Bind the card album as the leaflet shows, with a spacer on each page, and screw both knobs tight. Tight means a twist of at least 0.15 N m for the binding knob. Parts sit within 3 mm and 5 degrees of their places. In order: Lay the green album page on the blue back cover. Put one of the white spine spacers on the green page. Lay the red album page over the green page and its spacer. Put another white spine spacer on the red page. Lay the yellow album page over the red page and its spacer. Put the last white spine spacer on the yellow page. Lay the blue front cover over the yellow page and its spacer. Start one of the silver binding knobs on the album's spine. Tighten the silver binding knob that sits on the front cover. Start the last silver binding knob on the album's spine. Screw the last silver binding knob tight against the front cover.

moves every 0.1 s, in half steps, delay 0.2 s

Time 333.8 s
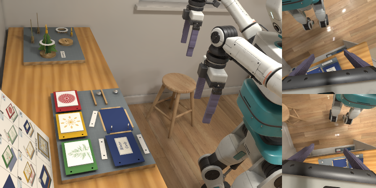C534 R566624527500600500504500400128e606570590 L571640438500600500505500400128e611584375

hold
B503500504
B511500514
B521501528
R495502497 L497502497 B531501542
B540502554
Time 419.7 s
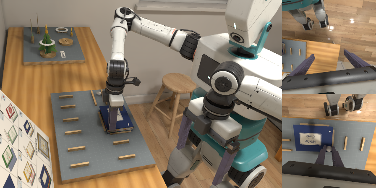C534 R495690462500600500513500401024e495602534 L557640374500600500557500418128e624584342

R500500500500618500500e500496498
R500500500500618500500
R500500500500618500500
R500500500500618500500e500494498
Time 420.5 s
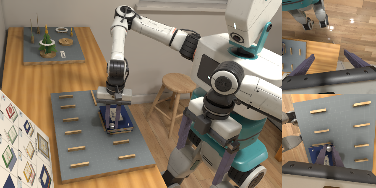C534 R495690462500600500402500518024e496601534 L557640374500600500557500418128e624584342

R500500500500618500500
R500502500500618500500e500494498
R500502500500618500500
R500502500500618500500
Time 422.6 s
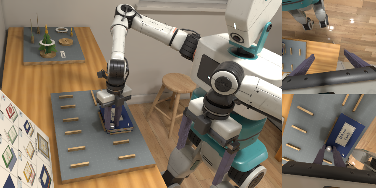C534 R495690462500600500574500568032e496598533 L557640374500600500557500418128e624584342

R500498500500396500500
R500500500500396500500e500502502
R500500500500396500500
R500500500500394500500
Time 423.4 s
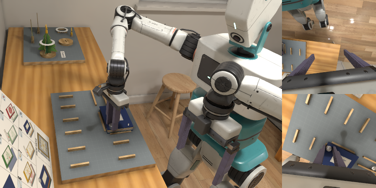C534 R495690462500600500432500574032e496600534 L557640374500600500557500418128e624584342

R500500500500396500500
R500500500500396500500e500504500
R500500500500402498483
R500500500500438498500
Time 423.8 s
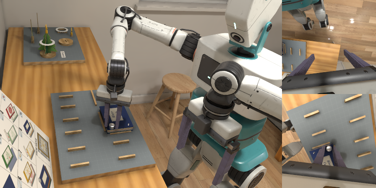C534 R495690462499600500400499495032e495601534 L557640374500600500557500418128e624584342

R500500500500478500500
hold
hold
hold
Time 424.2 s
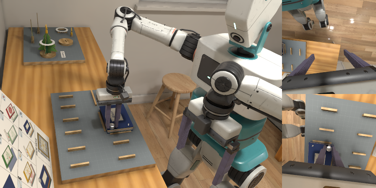C534 R495690462500600500405500468024e495601534 L557640374500600500557500418128e624584342

R500500500500508500500
R500500500500548500500e500494498
R500500500500592500500
R500500500500612500500
R500500500500616500500e501494496
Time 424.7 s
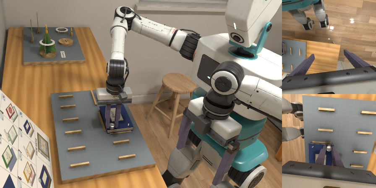C534 R495690462500600500400500492024e495600534 L557640374500600500557500418128e624584342

R500500500500616500500
R500500500500616500500
R500500500500616500500
R500500500500616500500e500494498
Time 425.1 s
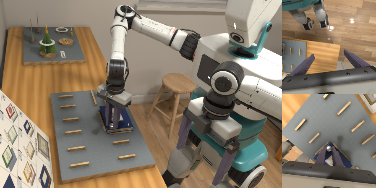C534 R495690462500600500429500571024e496600534 L557640374500600500557500418128e624584342

R500500500500616500500
R500502500500616500500
R500502500500616500500e501494496
R500500502500614500500
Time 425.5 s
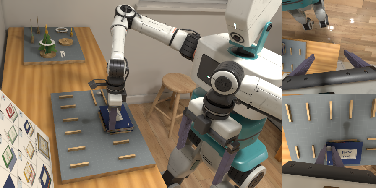C534 R495690462500600500508500600024e496599534 L557640374500600500557500418128e624584342

R500500502502602500500
R500500502502584498500
R502500500500550498500
R502500500500520500500
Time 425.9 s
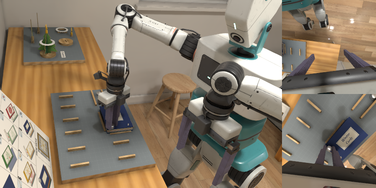C534 R495690462500600500571500571024e496598533 L557640374500600500557500418128e624584342

hold
hold
hold
R502500502500500500512
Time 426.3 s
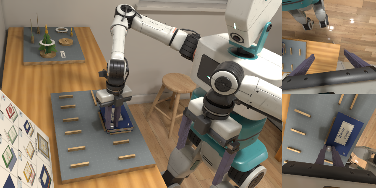C534 R495690462500600500585500553024e496599533 L557640374500600500557500418128e624584342

hold
hold
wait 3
R496476507500494500500
R491454523500484500500
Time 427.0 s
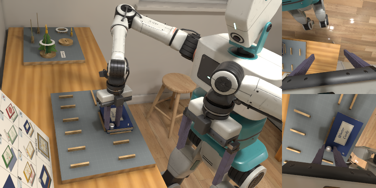C534 R495690462500600500585500553036e496599533 L557640374500600500557500418128e624584342

R480464555500460500500e523498561
R468488587500438500497e534516585
R463502602500428498500e542532595
R463504604500424500500e548544588
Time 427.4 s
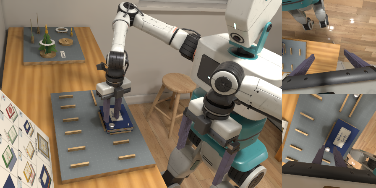C534 R492683471500600500572500570036e501599546 L557640374500600500557500418128e624584342

R463504602502424500500
R461504604502426502500
R461504604502426500500
R463504602502426500500
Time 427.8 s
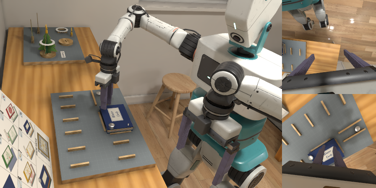C534 R484684493501600499524501597033e512609565 L557640374500600500557500418128e624584342

R465502595502430502500
R468502587502436502500
R474502570502448500500
R481502551502460500500
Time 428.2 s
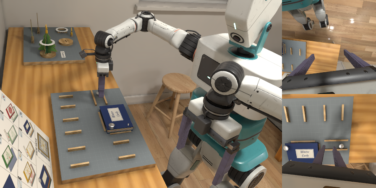C534 R476685515500600499472501596033e524616575 L557640374500600500557500418128e624584342

R489502530502476500500
R495500515502488500500
R497500505
hold
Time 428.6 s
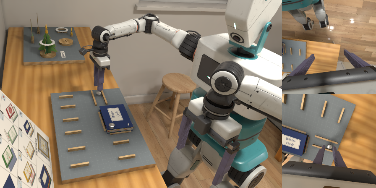C534 R472685524500600500449500586033e526618577 L557640374500600500557500418128e624584342

R500500500500500500500
hold
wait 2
R500518498500498500500
R500536498
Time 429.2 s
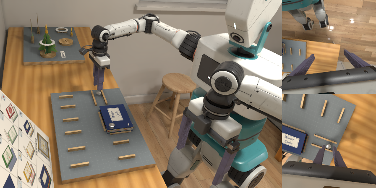C534 R472685525500600500448500585033e526618577 L557640374500600500557500418128e624584342

R500542498
R500538498
R500530500
R500520500
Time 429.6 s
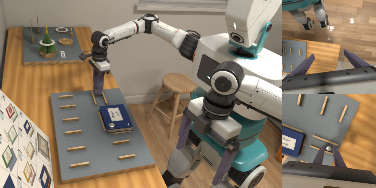C534 R472693524500600500447500585033e526618576 L557640374500600500557500418128e624584342

hold
R500502500
R500500500500500500483
hold
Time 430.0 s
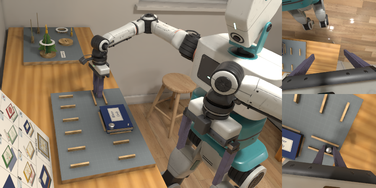C534 R472696524500600500447500585033e525617576 L557640374500600500557500418128e624584342

hold
hold
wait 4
R500472500
R501446496500496500500
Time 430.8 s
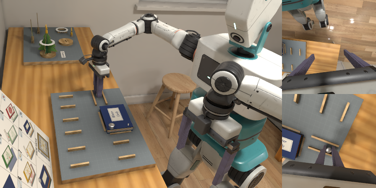C534 R472696525500600500447500585024e525617576 L557640374500600500557500418128e624584342

R513442480500482500500
R529452461500464500500
R542472438500446500500
R554492422500432498500
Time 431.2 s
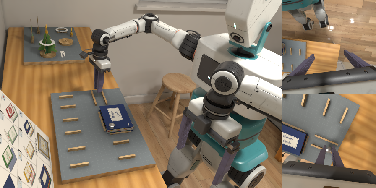C534 R474686522500600500439500579024e526617576 L557640374500600500557500418128e624584342

R560504415500424498500
R560506413498424498500
R560504413498424500500
R560504415498424500500e454470451
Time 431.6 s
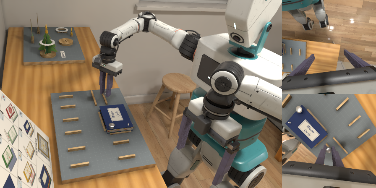C534 R484684507500600501411499545024e520614572 L557640374500600500557500418128e624584342

R560504415498426498500e447464441
R557502416498426498500e447466433
R557504420498430500500e452470430
R549504429498440500500
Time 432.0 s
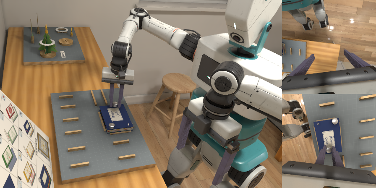C534 R499685486500600501402500483024e507606558 L557640374500600500557500418128e624584342

R539502445498452500500
R529500461498464498500
R517500477498480498500
R507500487500490500500
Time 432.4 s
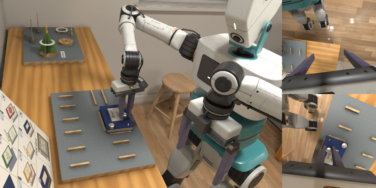C534 R508686472500600500418500443024e499602544 L557640374500600500557500418128e624584342

R501500494
R500500498
hold
hold
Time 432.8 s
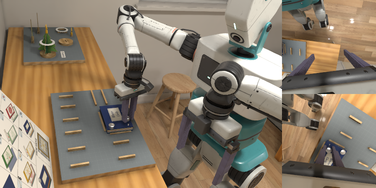C534 R510686470500600500422500437024e498602542 L557640374500600500557500418128e624584342

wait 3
R508504492
R514508483
R512510484
R506510491
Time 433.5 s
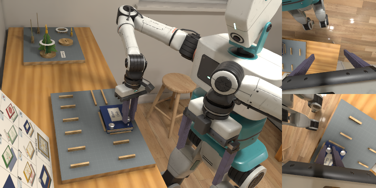C534 R512686468500600500422500438024e497601540 L557640374500600500557500418128e624584342

R501510496
R500512498
R500510500
R500508500
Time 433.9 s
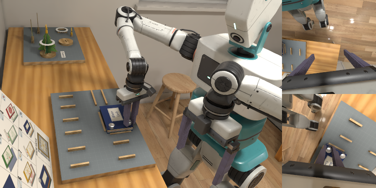C534 R512689467500600500422500437024e496602538 L557640374500600500557500418128e624584342

hold
hold
hold
R498504500500546500500e500496500
R496504499500592500500
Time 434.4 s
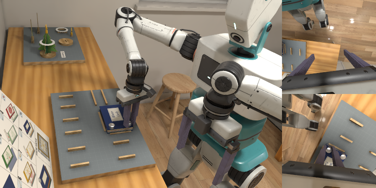C534 R513689467500600500422500437024e496602537 L557640374500600500557500418128e624584342

R494504499500610500500
R494504501500612500500e500500500
R494504501500612500500
R495504503500612500500
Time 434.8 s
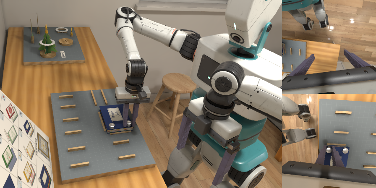C534 R512690466500600500400500496024e496602537 L557640374500600500557500418128e624584342

R495504503500614500500e501500504
R497504505500614500500
R497504505500612500500
R499504506500612500500e503502507
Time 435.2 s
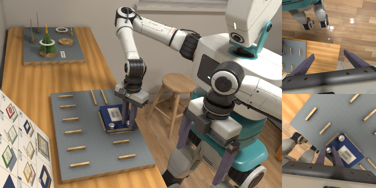C534 R511690467500600500430500572024e497602538 L557640374500600500557500418128e624584342

R499504506500612500500
R501504506500612500500
R501504506500612500500e502500502
R503504505500612500500
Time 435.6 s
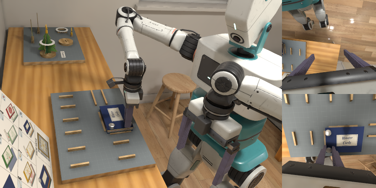C534 R510690468500600500495500600024e497603539 L557640374500600500557500418128e624584342

R503504505500612500500
R503504503500606498510e500502500
R503504503500568500508
hold
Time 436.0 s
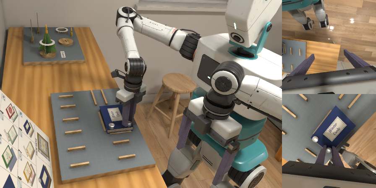C534 R511690469500600500571500571024e497603540 L557640374500600500557500418128e624584342

hold
hold
hold
hold
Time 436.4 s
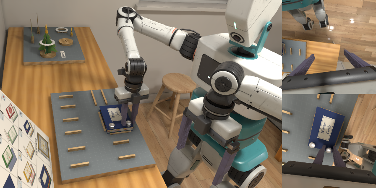C534 R511690469500600500588500547032e497603540 L557640374500600500557500418128e624584342

hold
R501500494500452500500
R504498491500402500500
R504500493500384500500e498494491
R500500498500382500500e500494498
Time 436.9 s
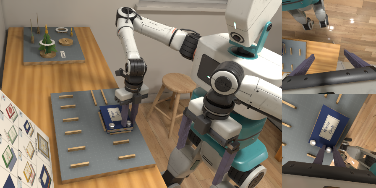C534 R511690468500600500566500575032e497603539 L557640374500600500557500418128e624584342

R498500500500382500500
R500500500500382500500
R500500500500382500500e500498500
R500500500500382500500
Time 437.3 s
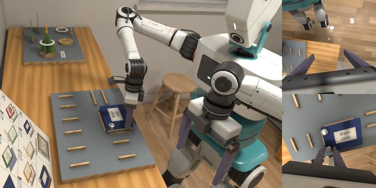C534 R512690468500600500496500600032e497603539 L557640374500600500557500418128e624584342

R500500500500380500500
R500500500500380500500e500498500
R498500500500382500500
R500500500500382500500
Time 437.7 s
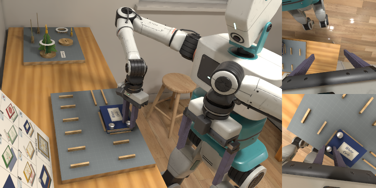C534 R512690468500600500419500559032e497603539 L557640374500600500557500418128e624584342

R500500500500382500500e500498498
R500500500500382500500
R500500500500382500500
R500500500500382500500e500500498
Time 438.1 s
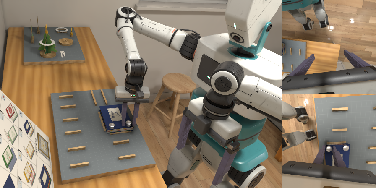C534 R511690468500600500403500475032e497603539 L557640374500600500557500418128e624584342

R500500500500382500500
R500500500500382500500e500498498
R500500500500382500500
R500500500500382500500e500496498
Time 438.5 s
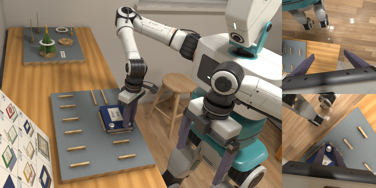C534 R512690468500600500458500409032e497603539 L557640374500600500557500418128e624584342

R500500500500382500500
R500500500500382500500
R500500500502382500500e498498498
R500500500502382500500
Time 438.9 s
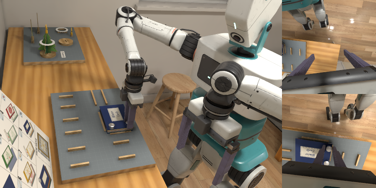C534 R512690468500600499553500415032e497603539 L557640374500600500557500418128e624584342

R500500500500380500500
R500500500500388500485e500498500
R500500502500432500500
R500500500500476500500
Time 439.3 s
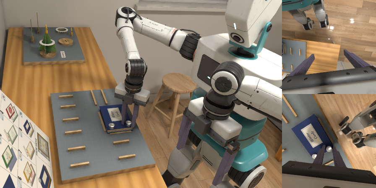C534 R512690468500600500597500477032e497603539 L557640374500600500557500418128e624584342

hold
R500500500500508500500
R500500500500550500500
R500502500500594500492e500498498
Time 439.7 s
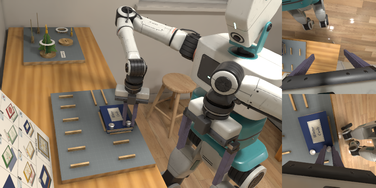C534 R512690468500600500600500496024e497602539 L557640374500600500557500418128e624584342

R500502500500614500500
R500500500500618500500
R500502500500618500500e500500502
R500502500500618500500
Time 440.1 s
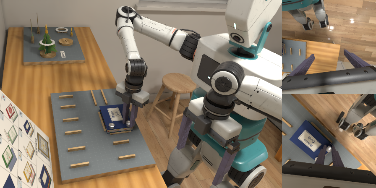C534 R512690468500600500575500434024e497602539 L557640374500600500557500418128e624584342

R500502500500618500500
R500502500500618500500e500498500
R500502500500618500500
R500502500500618500500
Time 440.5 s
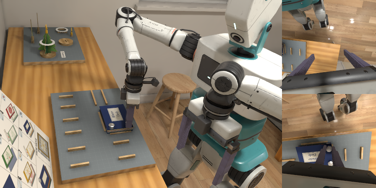C534 R512690468500600500497500400024e497603539 L557640374500600500557500418128e624584342

R500502500500618500500e500498502
R500502500500620500500
R500502500500620500500
R500502500500618500500e500498502
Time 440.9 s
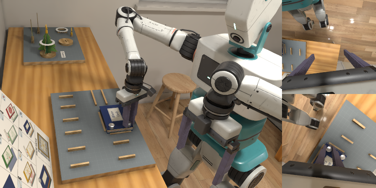C534 R512690468500600500421500439024e497602539 L557640374500600500557500418128e624584342

R500502500500618500500
R500502500500618500500
R500502500500618500500
R500502500500618500500e500496502
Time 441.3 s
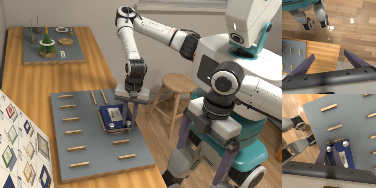C534 R512690468500600500403500523024e497602539 L557640374500600500557500418128e624584342

R500502500500618500500
R500502500500618500500
R500502500500618500500e500500502
R500502500500618500500
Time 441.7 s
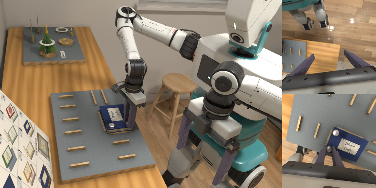C534 R511690468500600500456500590024e497602539 L557640374500600500557500418128e624584342

R500502500500618500500
R500502500500620500500e500500502
R500502500500620500500
R500502500500610500510
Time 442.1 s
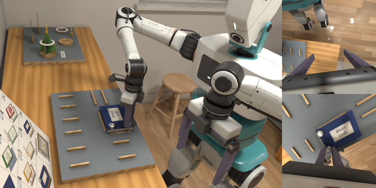C534 R511690468500600500542500591024e497603539 L557640374500600500557500418128e624584342

R500502500500568500508
R500502500500524500500
R500502500500504500500
hold
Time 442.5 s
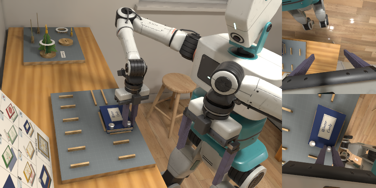C534 R512690468500600500588500548029e497603539 L557640374500600500557500418128e624584342

hold
R500498500500450500500e500494498
R500496500500400500500
R500498500500382500500
R500500500500382500500e500496500
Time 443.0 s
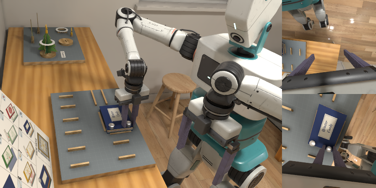C534 R512690468500600500574500568032e497603539 L557640374500600500557500418128e624584342

R498500500500382500500
R500498500500382500500
R500500500500382500500e500498500
R500500500500382500500
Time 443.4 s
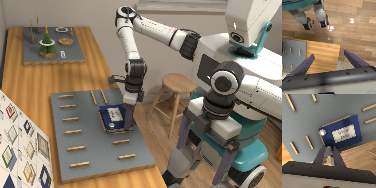C534 R511690468500600500505500600032e497603539 L557640374500600500557500418128e624584342

R500500500500382500500
R500500500500382500500e501496504
R500500500498382500500
R500500500500380500500
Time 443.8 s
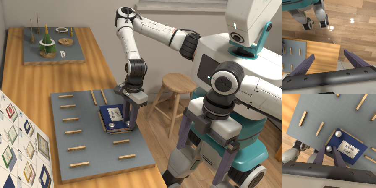C534 R512690468500600500419500559032e497602539 L557640374500600500557500418128e624584342

R500500500500380500500e500498500
R500500500500382500500
R500500500500382500500
R500500500500382500500e500498500
